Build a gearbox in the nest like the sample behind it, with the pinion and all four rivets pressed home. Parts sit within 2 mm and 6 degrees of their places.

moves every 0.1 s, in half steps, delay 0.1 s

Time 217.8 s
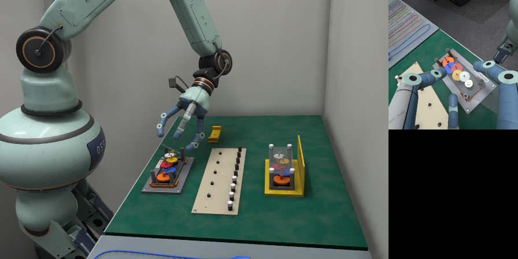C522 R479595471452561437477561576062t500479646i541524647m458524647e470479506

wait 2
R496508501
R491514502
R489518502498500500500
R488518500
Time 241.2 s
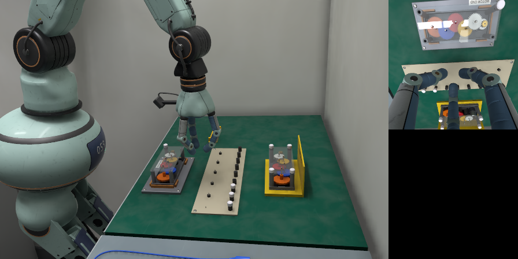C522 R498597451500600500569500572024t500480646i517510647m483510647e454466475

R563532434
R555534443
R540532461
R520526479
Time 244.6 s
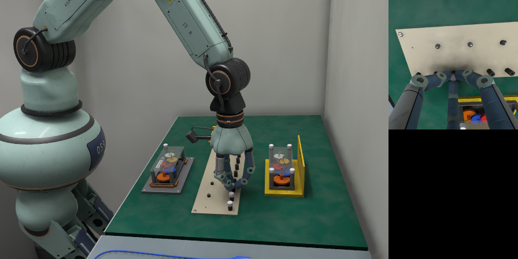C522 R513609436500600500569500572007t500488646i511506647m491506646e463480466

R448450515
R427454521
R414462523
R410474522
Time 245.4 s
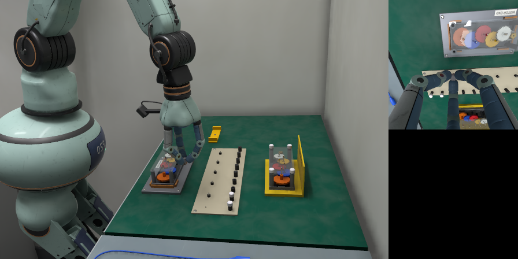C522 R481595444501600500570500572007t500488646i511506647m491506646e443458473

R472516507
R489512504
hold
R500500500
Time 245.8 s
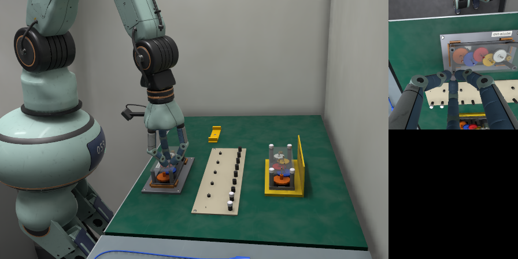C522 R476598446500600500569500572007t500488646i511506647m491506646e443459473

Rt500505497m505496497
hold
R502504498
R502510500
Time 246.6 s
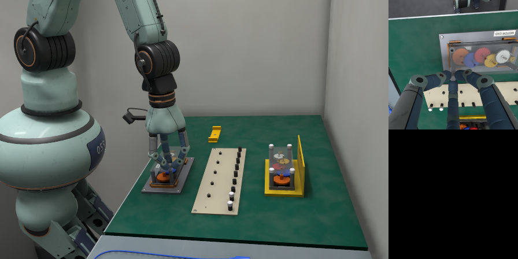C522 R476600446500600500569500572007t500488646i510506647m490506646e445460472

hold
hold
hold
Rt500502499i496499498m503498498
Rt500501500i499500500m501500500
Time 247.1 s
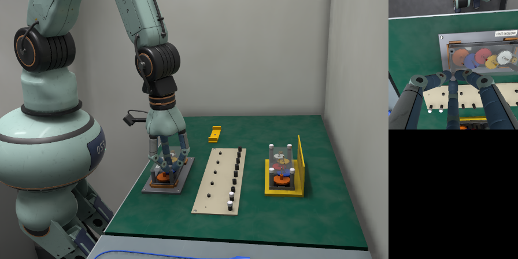C522 R476601446500600500569500572007t500488646i510506647m490506646e446461471

Rt500498500i502501500m498501500
Rt500496500i504502500m496502500
Rt500495500
Rt500497500i504502500m496502500
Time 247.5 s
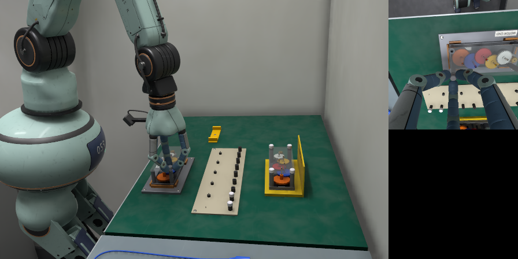C522 R476601446500600500569500572013t500485646i513507647m488507647e446461471

hold
Rt500499500
Rm499501500
hold
R500498500
R500494500
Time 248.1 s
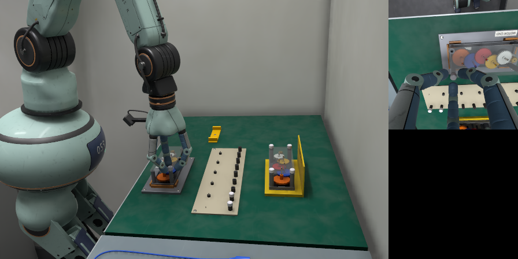C522 R476601446500600500569500572020t500482646i516509647m484509647e446461472

R500490500
R500488500
R498490500
R500492500
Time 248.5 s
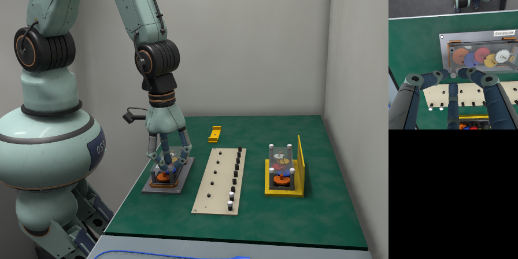C522 R476599446500600500569500572020t500482646i516509647m484509647e444459472

R500494500
hold
hold
hold
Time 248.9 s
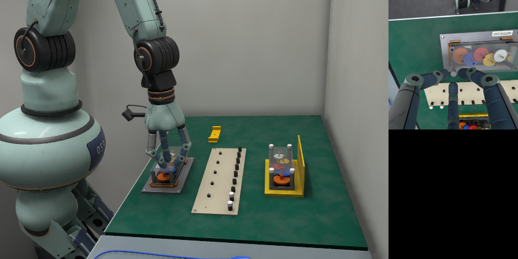C522 R476598446500600500569500572020t500482646i516509647m484509647e444459473

Rt500504500i495498500m504497500
hold
Rt500504500i495497500m504497500
Rt500504501i495497500m505497500
Rt500504501i495497500m505498500
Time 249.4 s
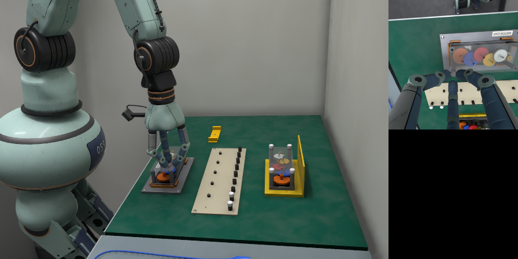C522 R476598446500600500569500572010t500487647i511506647m489506647e444459473

Rt500505500i495497500m505498500
Rt500506499i494497499m505497499
Rt500506499m505497499
Rt500502499i496498498m503498498
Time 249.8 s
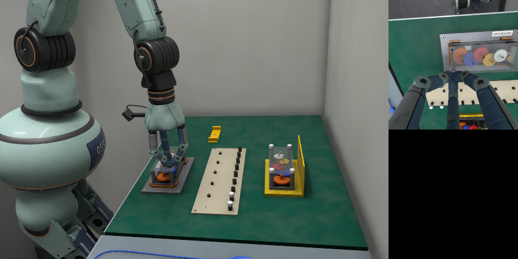C522 R476598446500600500569500572000t500492647i506503648m493504647e444459473

Rt500504498i494496497m506497497
Rt500504498i493496497
Rm506497497
R500504500i494496496
R500510500
R498514500
R498516500
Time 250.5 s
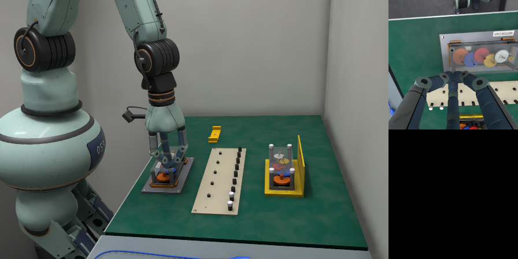C522 R476600446500600500569500572000t500492647i506503647m493504647e445460472

R500518500t500506497i492496496m507496496
R498524500t500508496i489494494m510494494
R498528500t500509496i488493494m511494494
R498534500t500509495i487493493m513493493
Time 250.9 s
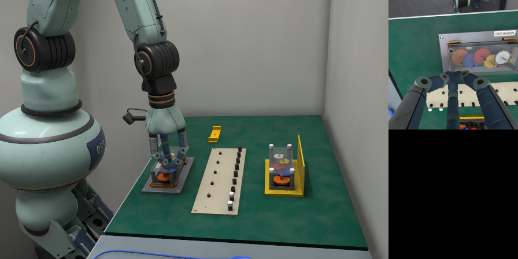C522 R476600446501600499569500572000t500493647i506503646m493503646e445460472

R498536500
hold
hold
hold
R496534497
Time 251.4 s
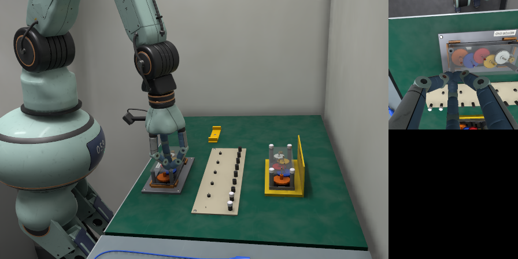C522 R476600446501600499569500572000t500492646i506503646m493503646e445460472

R498524498t500508497i489495495m510495495
R498510498t500501499i497499498m503499498
R498496500t500494500i504503500m496503500
R498482500t500493500i507504500m494504500
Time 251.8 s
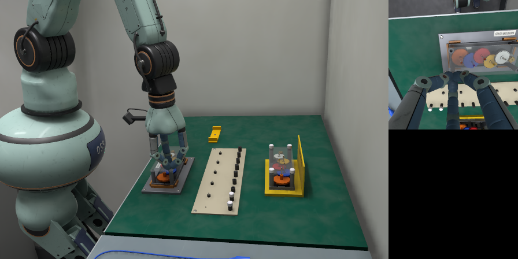C522 R476600446500600500569500572000t500492646i507504646m493504646e445460472

R498470500
R500466500
R500480500m498501501
Rt500499500
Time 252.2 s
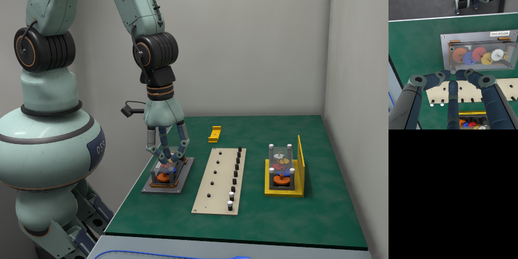C522 R476594446500600500569500572012t500486646i513507646m488507646e441457475

R500500500
hold
R500498500t500495500i504503500m496502500
R511492494
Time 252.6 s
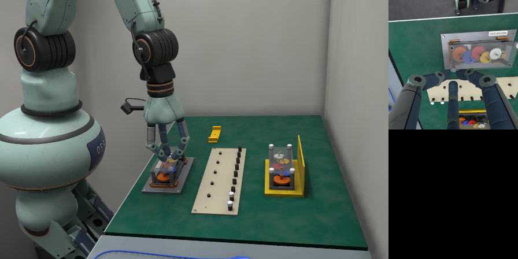C522 R476594446500600500569500572014t500485646i513507646m487508647e441456475

R525488486
R547494474m498501500
R568504464
R577516459
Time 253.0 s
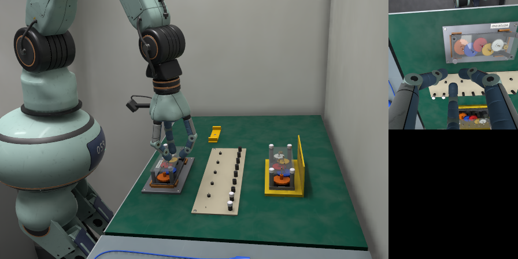C522 R484592442500600500569500572023t500480646i517510646m483510647e445460472

R577524457
R577530457
R574534461
R565538465
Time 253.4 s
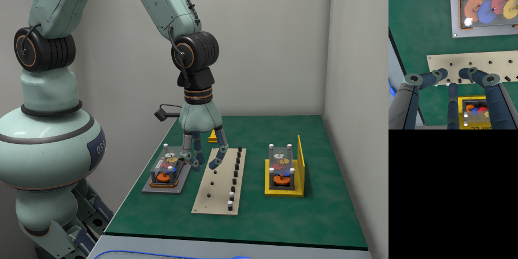C522 R501598432499600500569500572023t500480646i517510646m483510647e455471466

R552538473
R532534483
R516526491
R507514497
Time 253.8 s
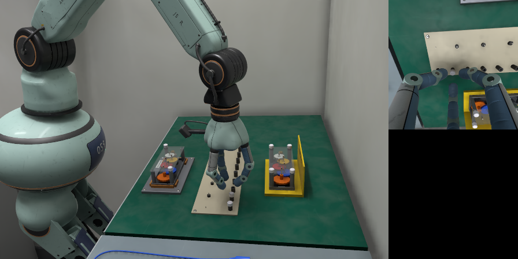C522 R510605427500600500569500572023t500480646i517510646m483510647e461480462

hold
R500500500
hold
hold
R500506500
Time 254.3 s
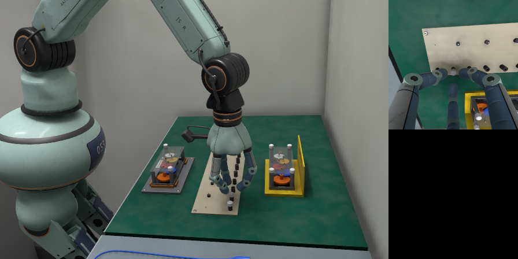C522 R511606427500600500569500572023t500480646i517510646m483510647e461481462

R500512500
R500516500
R500518500
R502516500
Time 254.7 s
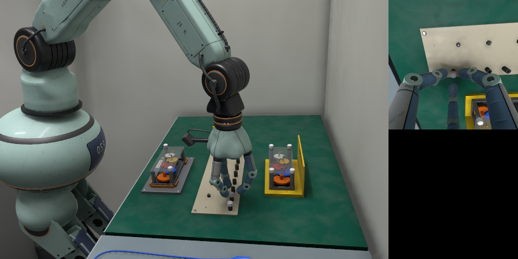C522 R511610427500600500569500572023t500480646i517510646m483510647e463483461

R502510498
R500506500
R498502500
hold
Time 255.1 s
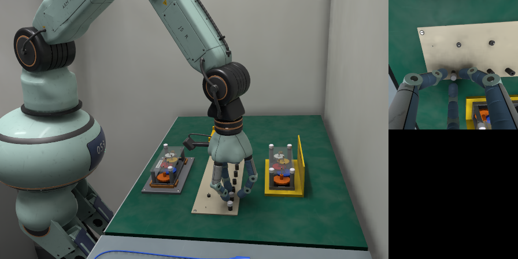C522 R511611427500600500569500572023t500480646i517510646m483510647e463484461

hold
Rt500505500i496498500m505497500
hold
Rt500505500i496498500m505497500
Rt500505500i496497500m505497499
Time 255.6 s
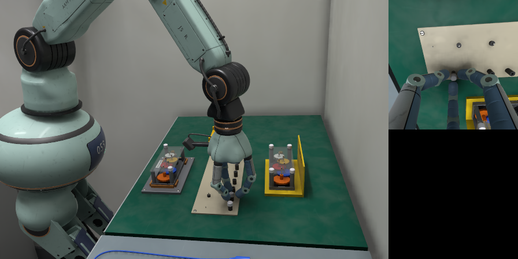C522 R511611427500600500569500572014t500485646i514508646m487507647e463484461

Rt500504500i496497500m505497499
Rt500505500i496497500m505497500
Rt500501499i498499499m502499499
Rt500504497i494497496m506497496
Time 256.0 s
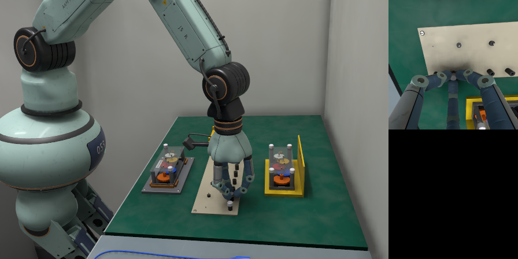C522 R511611427500600500569500572009t500488647i512507647m490506648e463483461

Rt500505497i493496496m507496495
hold
Rm506497497
hold
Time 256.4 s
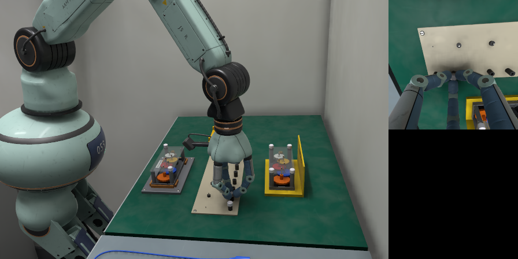C522 R511611427500600500569500572007t500488646i511506646m491505646e463484461

hold
R500482502
R497462508
R480452533
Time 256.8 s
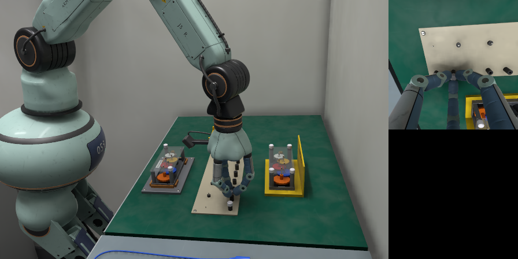C522 R511607428500600500569500572007t500488646i511506646m491506646e462481462

R462456562
R452462583
R449468590
R448476592
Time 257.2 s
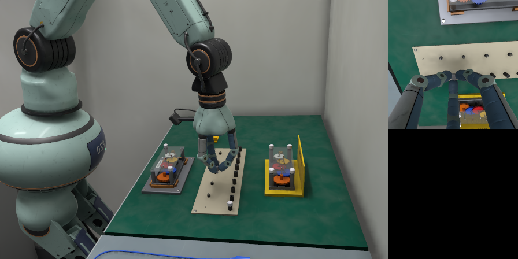C522 R501599444501600499569500572007t500488646i511506646m491506646e454468472

R446480594
R446486594
R446490592
R452496585
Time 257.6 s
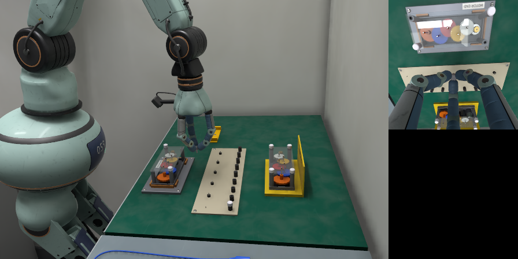C522 R489595464501600499570500572007t500488646i511506646m491506646e447458483

R455502577
R467512555
R482516531m505496497
R493510515
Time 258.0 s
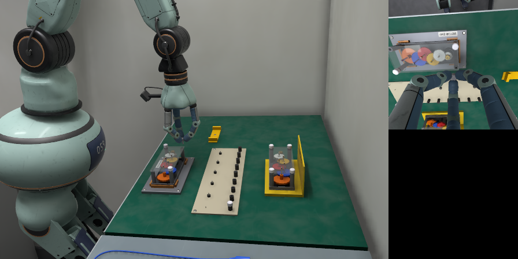C522 R482597477500600499570500572007t500488646i511506646m491505646e446456489

hold
R500500500
hold
hold
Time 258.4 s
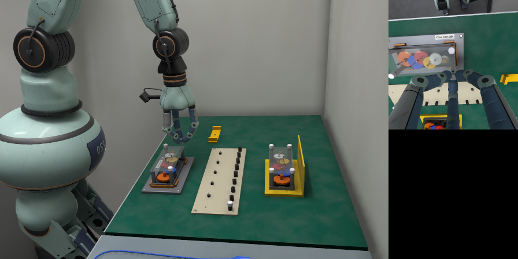C522 R482598478500600500570500572007t500488646i511506646m490505646e446456489

R500506498
R500510498
R502512498
R500512500
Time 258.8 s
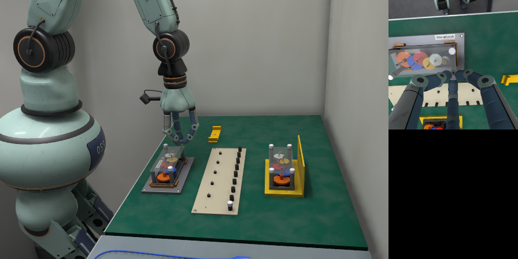C522 R482599477500600500570500572007t500488646i511506646m490505646e447457488

R500510500
R500508500
R500506500
hold
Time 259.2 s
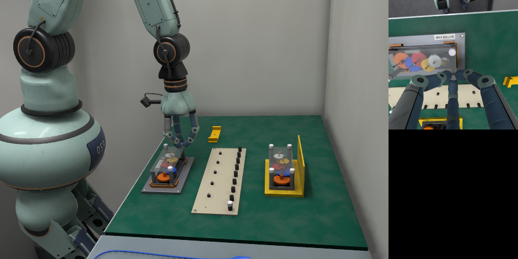C522 R482601477500600500569500572007t500488646i511506646m490505646e449459488

hold
hold
Rt500502499i497498498m503498499
Rt500499500i499500500m501500500
Rt500498500i502501500m498501500
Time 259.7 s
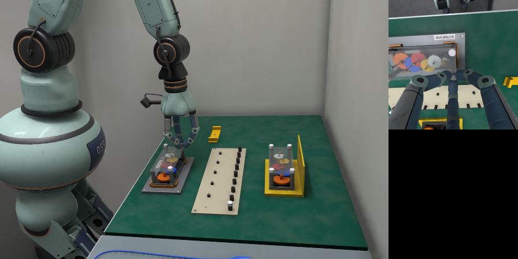C522 R482601477500600500569500572009t500488646i511507646m490506647e449459488

Rt500496500i504502500m496502500
Rt500496500i504502500
Rm496502500
Rt500498500m497502500
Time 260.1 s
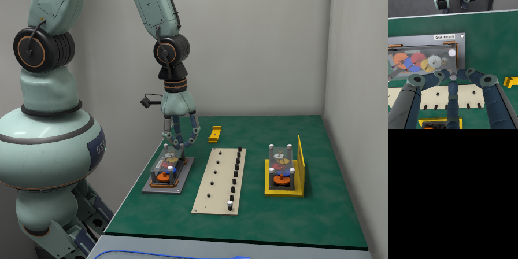C522 R482601477500600500570500572017t500483646i515509647m486507647e449459488

hold
Rt500499500
hold
R500498500
R500494500
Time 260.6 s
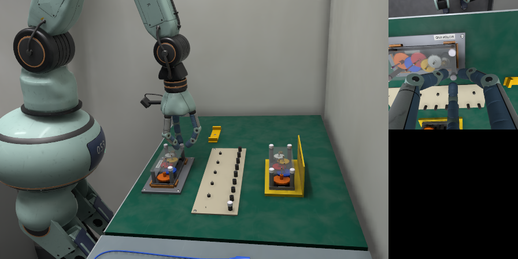C522 R482601477500600500570500572020t500482646i516509647m484509647e449458488

R500490500
R500488500
R500490500
R500492500
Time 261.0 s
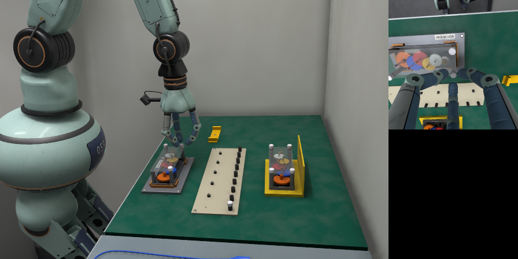C522 R482599477500600500570500572020t500482646i516509647m484509647e447457488

R500494500
hold
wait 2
Rt500505500i495497500m504498500
hold
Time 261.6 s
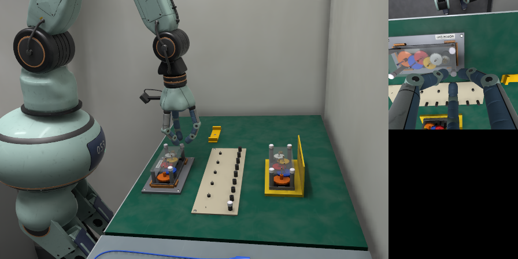C522 R482598477500600500570500572020t500482646i516509647m484509647e446457489

Rt500505500i495497500m504498500
Rt500505500i495497500m505498500
Rt500505500i495497500m504498500
Rt500505500i495497500m505497500
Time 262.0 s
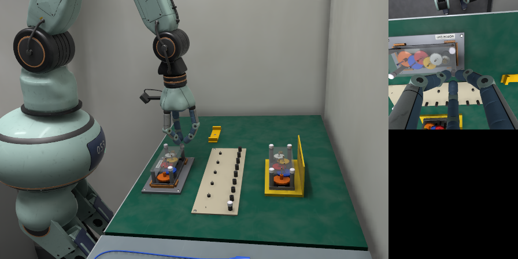C522 R482598477500600500570500572007t500489647i510505647m489506647e446457489

Rt500505500i495497499m505497500
Rt500505500m505497500
Rt500502499i496498498m503498498
Rt500505497i492496496m506496496
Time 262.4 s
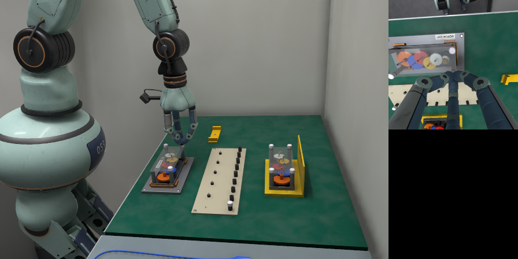C522 R482598477500600500570500572000t500493647i507504648m493504647e446457489

Ri492495496m506496496
Rt500505498
R500504500
R500510500
R500514502
R500514500
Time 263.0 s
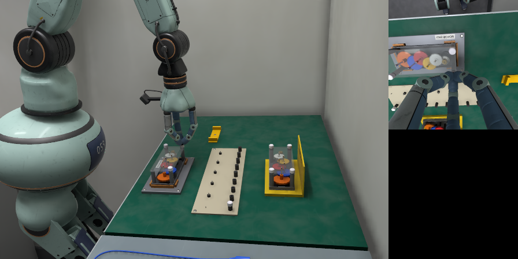C522 R482599477500600500569500572000t500493647i506504648m493504647e448458488

R498518500t500506497i492495496m508496496
R498524500t500509495i488493493m511494493
R498528498t500510495i487492492m512493493
R498534498i486492492m513493493
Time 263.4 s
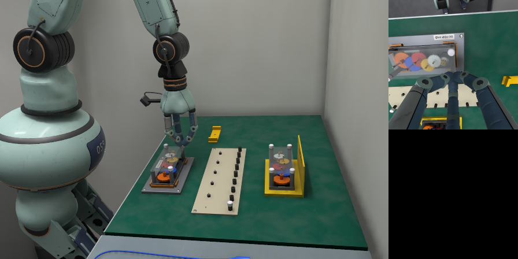C522 R482600478501600500569500572000t500494647i506504647m493504646e448458488

R498536498
hold
hold
R498524498t500508496i488492494m511493494
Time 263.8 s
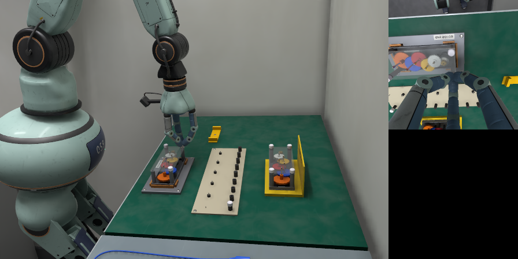C522 R482600478501600500569499572000t500494646i506504646m493504646e448458488

R498510498t500501498i496497497m504497497
R498496498t500494500i504501499m497502499
R500482498t500491500i507503500m494503500
R500470500
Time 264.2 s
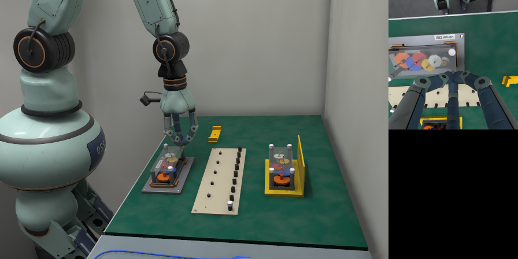C522 R482599477500600500569500572005t500489646i509505646m491505646e446457488

R500466500
R500478500
R500494500
hold
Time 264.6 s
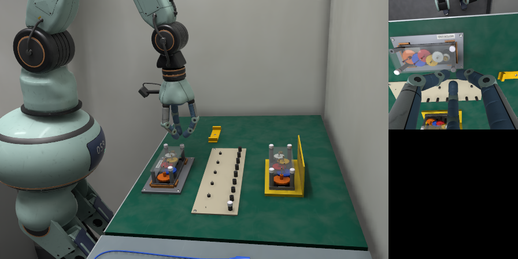C522 R482594477500600500569500572013t500485646i513507647m487507646e443454490

hold
R506492487t500495500i505503500m495503500
R514486470
R524490447
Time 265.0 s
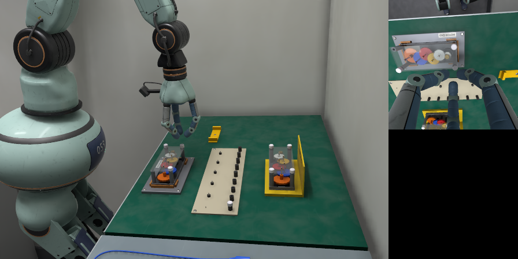C522 R483592474500600500570500572021t500481646i516509647m484509646e442454488

R534498427
R538506414
R541510412
R540514414
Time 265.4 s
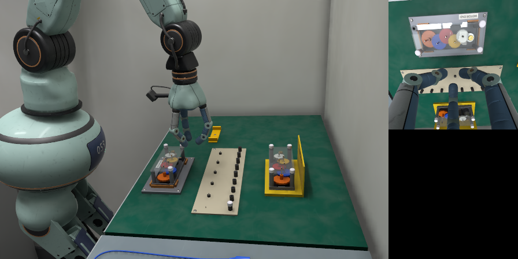C522 R491593457500600500569500572024t500480646i518510647m482510647e447459480

R540518414
R541520412
R541522412
R540524416498500498500
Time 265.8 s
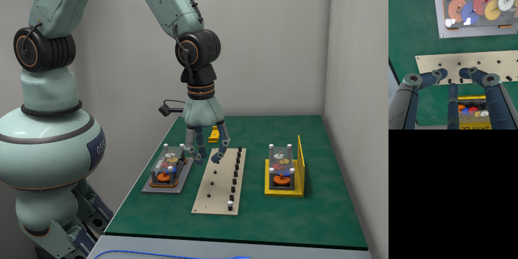C522 R500597438500600500569500572024t500480646i518510647m482510647e453468469

R538528417
R534530427
R530532436
R520528459
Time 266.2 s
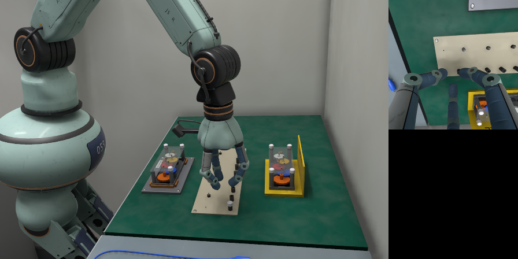C522 R508603421500600500569500572024t500480646i518510647m482510647e459479459

R510522477
R504512491
hold
R500500500
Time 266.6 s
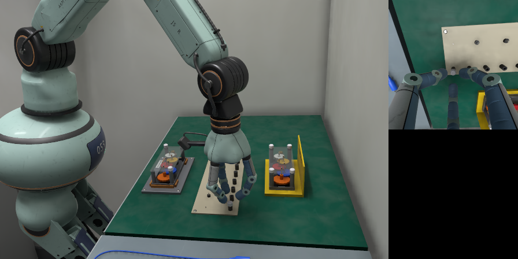C522 R509606418501600500569500572024t500480646i518510647m482510647e460483457

R500500500
R500502500
R500506500
R500512500
R500516500
R500518500
